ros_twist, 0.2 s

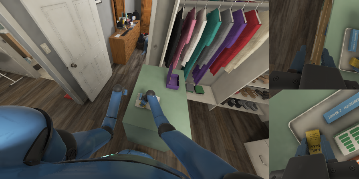R 598 31 917, 11 26 -96, 92 -39 0, 32. L 626 227 1008, 48 -1 -88, -2 -100 0, 40. Base. Camera 106 15 1738, 63 13 -77, 20 -98 0

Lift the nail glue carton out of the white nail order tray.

right_twist: {linear: {x: 0.000, y: 0.000, z: 0.000}, angular: {x: 0.00, y: 0.00, z: 0.00}}
right_gripper: {position: 0.022}
left_twist: {linear: {x: 0.000, y: 0.000, z: 0.000}, angular: {x: 0.00, y: 0.00, z: 0.00}}
left_gripper: {position: 0.040}
cmd_vel: {linear: {x: 0.000, y: 0.000}, angular: {z: 0.00}}
